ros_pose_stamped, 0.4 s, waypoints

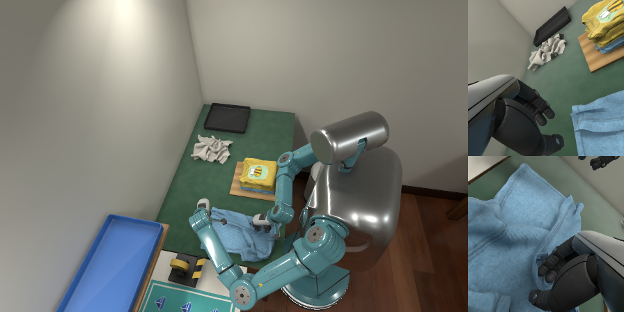R 302 127 24, -15 0 -99, 99 -1 -15, 22, tips 15 28 124, 21 65 125, 4 65 125. L 548 197 123, 4 -6 -100, -60 80 -7, 25, tips 15 -27 124, 21 -67 126, 4 -67 125. Base. Camera 168 592 1195, 30 -54 -78, -90 -42 -5
right_pose: {position: {x: 0.3025, y: 0.1268, z: 0.0245}, orientation: {x: -0.708, y: -0.702, z: 0.055, w: 0.055}}
right_gripper: {position: 0.0216}
right_thumb: {thumb_x: 0.0148, thumb_y: 0.0283, thumb_z: 0.1241}
right_index: {index_x: 0.0209, index_y: 0.0647, index_z: 0.1253}
right_middle: {middle_x: 0.0042, middle_y: 0.0651, middle_z: 0.1250}
left_pose: {position: {x: 0.5479, y: 0.1974, z: 0.1225}, orientation: {x: -0.314, y: 0.949, z: -0.036, w: 0.011}}
left_gripper: {position: 0.0254}
left_thumb: {thumb_x: 0.0150, thumb_y: -0.0268, thumb_z: 0.1241}
left_index: {index_x: 0.0212, index_y: -0.0671, index_z: 0.1256}
left_middle: {middle_x: 0.0038, middle_y: -0.0674, middle_z: 0.1254}
base: {forward: 0.0000, left: 0.0000, turn_left: 0.000}

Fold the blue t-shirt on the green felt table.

right_pose: {position: {x: 0.3030, y: 0.1266, z: 0.0231}, orientation: {x: -0.705, y: -0.705, z: 0.056, w: 0.057}}
right_gripper: {position: 0.0171}
right_thumb: {thumb_x: 0.0153, thumb_y: 0.0311, thumb_z: 0.1243}
right_index: {index_x: 0.0209, index_y: 0.0617, index_z: 0.1250}
right_middle: {middle_x: 0.0042, middle_y: 0.0631, middle_z: 0.1250}
left_pose: {position: {x: 0.5480, y: 0.1974, z: 0.1225}, orientation: {x: -0.313, y: 0.949, z: -0.037, w: 0.012}}
left_gripper: {position: 0.0255}
left_thumb: {thumb_x: 0.0152, thumb_y: -0.0271, thumb_z: 0.1246}
left_index: {index_x: 0.0213, index_y: -0.0665, index_z: 0.1257}
left_middle: {middle_x: 0.0039, middle_y: -0.0667, middle_z: 0.1249}
base: {forward: -0.0002, left: 0.0000, turn_left: 0.000}
